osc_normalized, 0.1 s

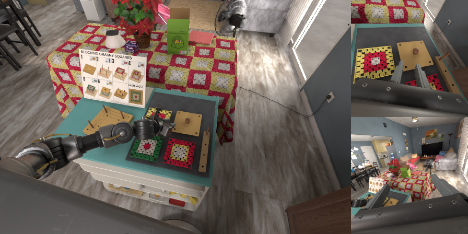R 466 -424 1402, 86 50 -7, 51 -86 6, 110. L 578 173 929, 72 -27 -64, -35 -94 -1, 30. Base. Camera 123 20 1584, 59 17 -79, 27 -96 0

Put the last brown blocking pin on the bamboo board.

[0.000, 0.000, 0.000, 0.000, 0.000, 0.000, -1.00, 0.024, -0.141, -0.011, 0.001, -0.001, -0.068, 0.46, 0.000, 0.000, 0.000]
